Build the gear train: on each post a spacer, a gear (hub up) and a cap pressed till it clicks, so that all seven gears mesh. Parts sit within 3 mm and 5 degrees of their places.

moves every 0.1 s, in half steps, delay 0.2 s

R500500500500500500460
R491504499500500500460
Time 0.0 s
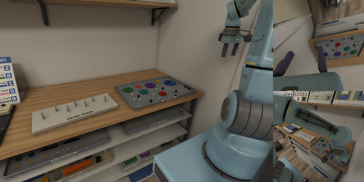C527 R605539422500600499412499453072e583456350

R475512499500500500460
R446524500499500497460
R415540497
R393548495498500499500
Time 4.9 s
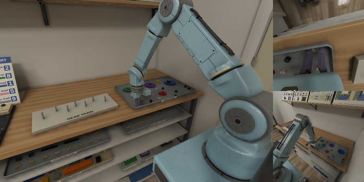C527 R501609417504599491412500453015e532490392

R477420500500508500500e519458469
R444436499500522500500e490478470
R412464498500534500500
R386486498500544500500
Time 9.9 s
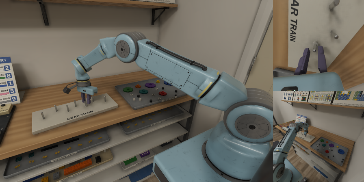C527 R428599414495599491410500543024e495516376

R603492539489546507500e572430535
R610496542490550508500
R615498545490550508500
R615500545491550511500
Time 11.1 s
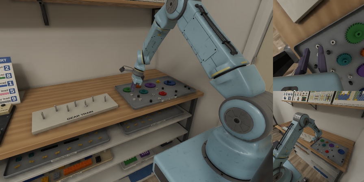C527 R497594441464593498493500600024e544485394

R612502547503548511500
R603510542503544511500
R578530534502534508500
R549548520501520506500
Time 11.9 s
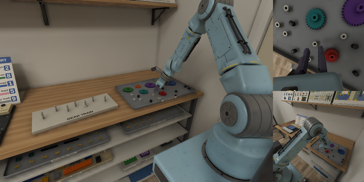C527 R531603455456588520543500590024e572490404

hold
hold
hold
hold
hold
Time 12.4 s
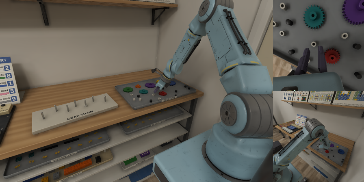C527 R531604455456588520543500590024e572491404

R494506501
R487514502
R483524501
R481530500
R488526500
R495516497
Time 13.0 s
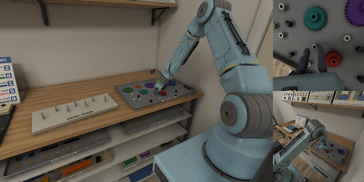C527 R528608455456588520543500591024e572495407

R499508497
hold
hold
R500498500500500500476
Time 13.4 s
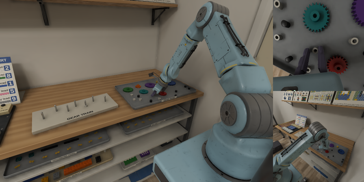C527 R527611455456588520543500590024e573496409

hold
R500500500
hold
hold
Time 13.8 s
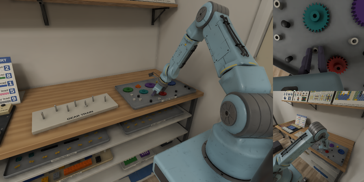C527 R526611455456588520543500591014e573496408

hold
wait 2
R500484500
R498462499
R491434495
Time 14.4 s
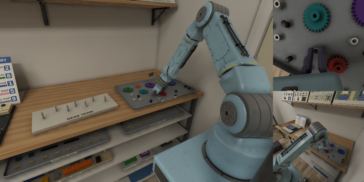C527 R527611455456588520543500590014e572495408

R478422489500498500500
R448434473500494500500
R419460460501492498500
R399484450501492498500
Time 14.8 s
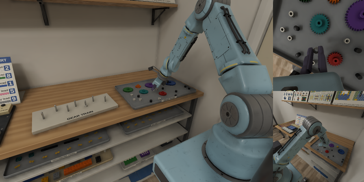C527 R523596453456587520542500591014e563484398

R387496443500490500500
R384502441500490500500
R382502439500490500500
R382502439499488502500
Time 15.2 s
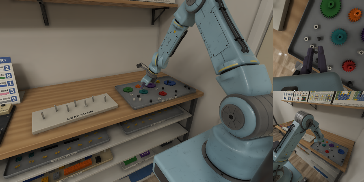C527 R498593440455588517534500594014e549482393

R384502441499488502500
R382502439500490500500e420512465
R382500439500490500500
R386500442500490500500
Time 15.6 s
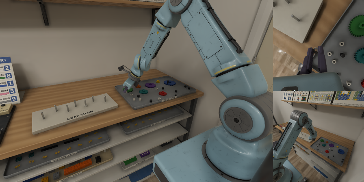C527 R475594429454588513527500596014e532484386

R382502439500490500500
R384502441500490500500
R382500439500488500500
R382502439502488501500
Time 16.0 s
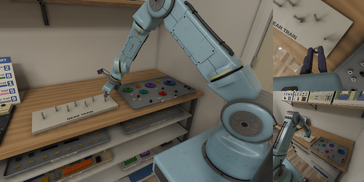C527 R450594416453588509520500598014e513488374

R386502442502490501500
R384500441500490500500
R382500439500490500500
R386500442501490503500
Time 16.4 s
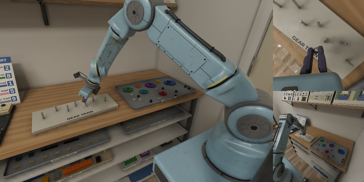C527 R425594403453588506512500599014e496498360

R389502444501490503500
R405502451500492500500
R422500459500492500500
R448500473
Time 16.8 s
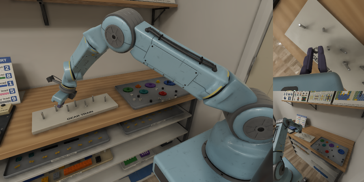C527 R400595390452588502505500600014e484512350

R469500486
R485500493499498502500
R497500498500498500500
hold
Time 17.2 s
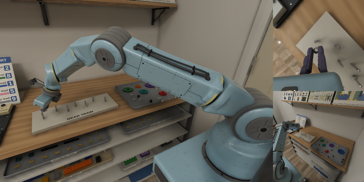C527 R390595385452588501502500600014e481519348

hold
hold
hold
hold
R490504501
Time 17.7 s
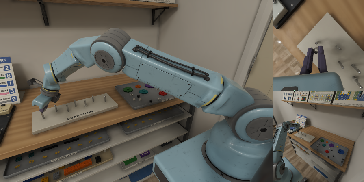C527 R390595385452588501501500600014e481519348

R482506503
R482508503
R486506501
R490508501
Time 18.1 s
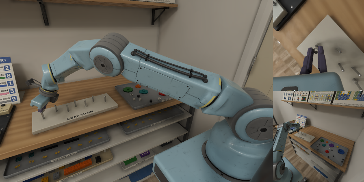C527 R387596385452588501501500600014e479523349

R497514501
R499516502
R500524500
R500536500
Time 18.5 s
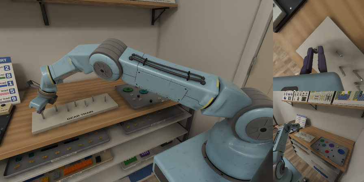C527 R386598385452588501501500600014e479526349

R500540500
R500532500
R500524500
hold
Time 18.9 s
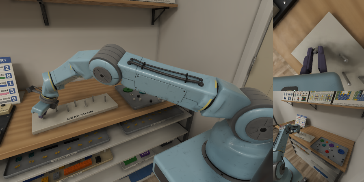C527 R386606385452588501501500600014e478530350

R500502500
hold
hold
R501500503500500500510
R500500504
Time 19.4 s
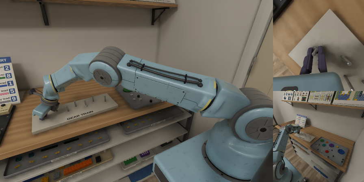C527 R386607385452588501501500600014e478531350

hold
hold
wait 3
R500484500
R503466502
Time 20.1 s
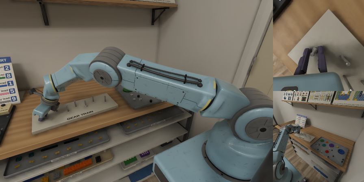C527 R386607386452588501501500600024e478531351

R516446508
R533440515500502500500
R561450530500504500500
R587474542500504500500
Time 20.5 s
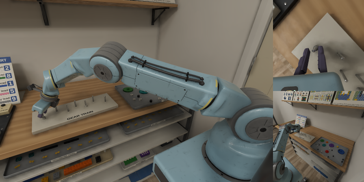C527 R388599387452588501501500600024e480521350

R603490549500504500500
R609498553498504499500
R610502554498504499500
R612502555500504500500e567444560
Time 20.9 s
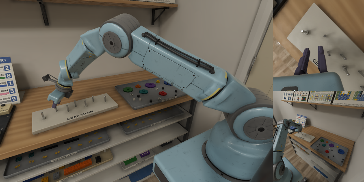C527 R410593398452588502505500600024e491504357

R611500552501504498500e568450561
R610500554499506497500e570458557
R609500553498506499500e570466555
R609502553500504500500
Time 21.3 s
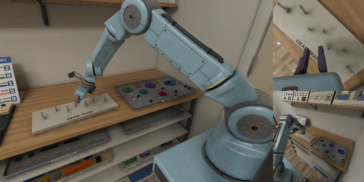C527 R431593408452588504508500600024e506493370

R610500554500504500500
R610502554498504499500
R612502555500506500500
R611502552500506500500
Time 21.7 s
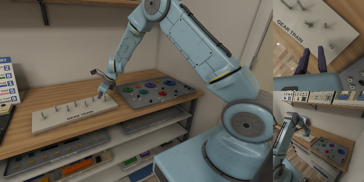C527 R458593421452588505511500599024e522487381

R611500552
R607502552498504499500
R602506548
R592514545500504500500
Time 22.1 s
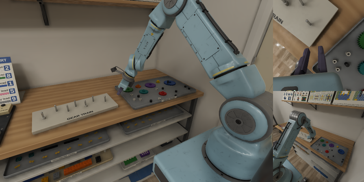C527 R482594432452588507515500599024e539484390

R566532531
R540548520501502498500
R518544509
R507530504
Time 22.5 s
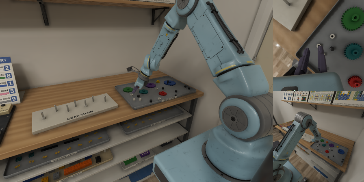C527 R496598439452588508517500599024e549487397

R502514501
hold
hold
hold
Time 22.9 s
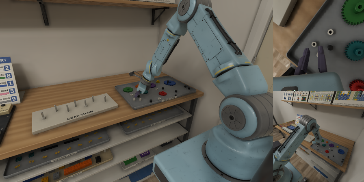C527 R498604439453588508517500599024e550490400

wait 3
R494506499
R488514500
R484524499
R483530497
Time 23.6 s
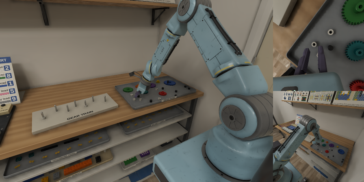C527 R497605439453588508517500599024e550491401

R489526495
R497516498
hold
hold
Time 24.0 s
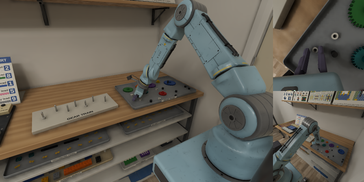C527 R494610439453588508517500599024e549496404

hold
R500500500499500502476
hold
hold
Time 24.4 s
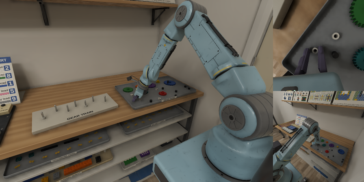C527 R494611439453588508517500599023e550496405

hold
hold
hold
hold
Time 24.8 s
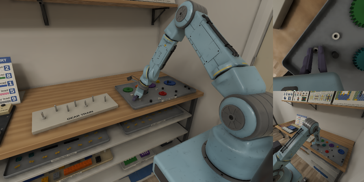C527 R494611439452588508517500599014e550496405

hold
R501484498
R498464499
R493438496
R481424493
R453434481
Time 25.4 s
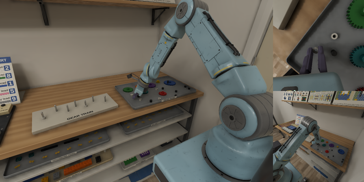C527 R494603438452587508517500599014e548490400

R424460470
R399482462501498498500
R388494457e427508467
R385502455500496500500e426516468
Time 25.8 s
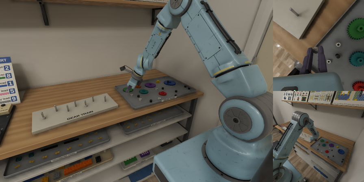C527 R479593433453588508517500599014e535485388

R385502455
R384502452
R384502452502498501500
R383502454
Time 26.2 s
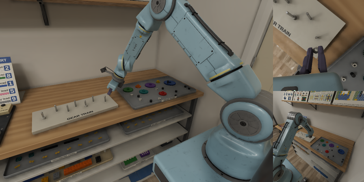C527 R454594423453588507515500599014e518489380

R381502453500496500500
R385502455
R383502454
R387502454500498500500
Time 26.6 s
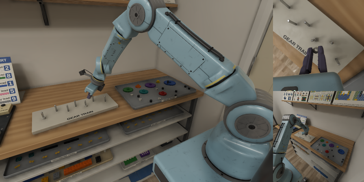C527 R428594413453588506513500599014e500498368

R392502457501496503500
R407502464
R426502471500498500500
R449500480
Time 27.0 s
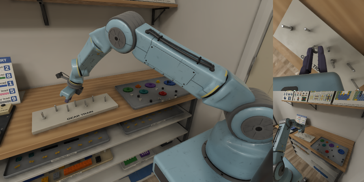C527 R405595403452588505511500599014e487511358

R470500488
R486498496
hold
R500502500
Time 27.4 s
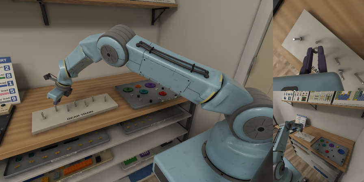C527 R397595400453588505510500599014e484517355

hold
hold
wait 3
R491502504
R482504506
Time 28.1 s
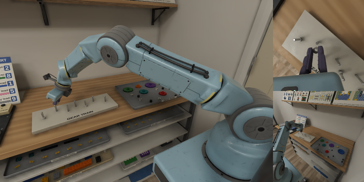C527 R397595400452588505510500599014e484517355

R481508507
R485506505
R493508503
R499510502
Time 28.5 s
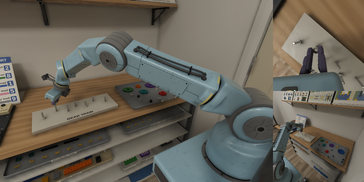C527 R394596401453588505510500599014e482523357

R500516500
R498524499
R500534500
R499540502
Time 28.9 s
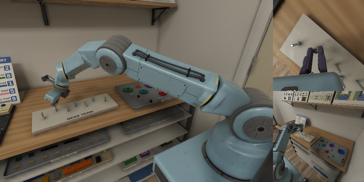C527 R394599401452588505510500599014e481525357

R500534500
R500524500
R500510500
hold
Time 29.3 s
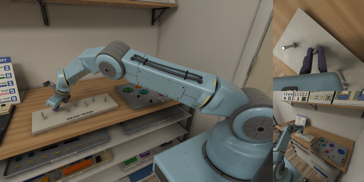C527 R393606401453588505510500599014e481529358

hold
R501500503500500500510
R500498504500500500509
hold
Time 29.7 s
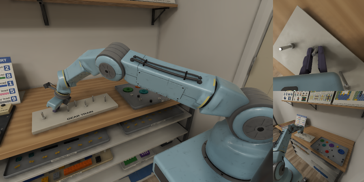C527 R393607402452588505510500599017e480529358

hold
hold
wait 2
R502484501
R503464502
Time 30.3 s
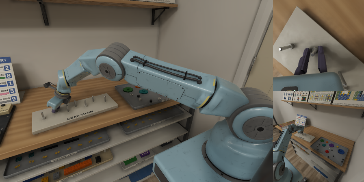C527 R393607402452588505510500599024e481529358

R520444505
R541436513500502500500
R573454526
R601480534499504497500
